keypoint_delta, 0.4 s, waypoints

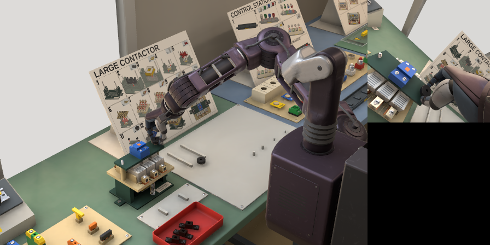R -81 848 1300, 0 100 -1, -74 1 68, 9, tips 11 25 104, 13 56 105, 5 36 56, -8 33 50, -18 33 46. Base. Camera 979, 0 52 85, 100 1 0

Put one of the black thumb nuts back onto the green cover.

R499499498482501503517501503t502506499i501495499m500500500r500500498l500501498 B500500500
